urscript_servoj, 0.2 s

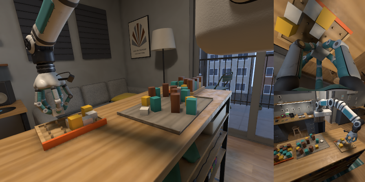R joints -22 75 42 0 65 -58, 729 275 98, -3 -2 -100, 17 99 -3, 37, tips 0 -27 145, 28 -9 146, 16 22 145, -16 20 145, -25 -7 145. Torso joints 830. Base. Camera 122 285 257, 81 -55 -22, -58 -81 -8
servoj([-0.3917, 1.3005, 0.7409, -0.0087, 1.1330, -1.0086])
rq_move(195)
set_thumb([0.000, -0.027, 0.145])
set_index([0.028, -0.009, 0.146])
set_middle([0.016, 0.022, 0.145])
set_ring([-0.016, 0.020, 0.145])
set_little([-0.025, -0.007, 0.145])
set_torso([0.830])
set_base([0.000, 0.000, 0.0000])

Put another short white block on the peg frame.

servoj([-0.3952, 1.3420, 0.6825, -0.0062, 1.1426, -1.0058])
rq_move(219)
set_thumb([0.000, -0.020, 0.142])
set_index([0.013, -0.003, 0.139])
set_middle([0.009, 0.012, 0.140])
set_ring([-0.005, 0.015, 0.140])
set_little([-0.014, -0.010, 0.141])
set_base([0.000, 0.000, -0.0001])
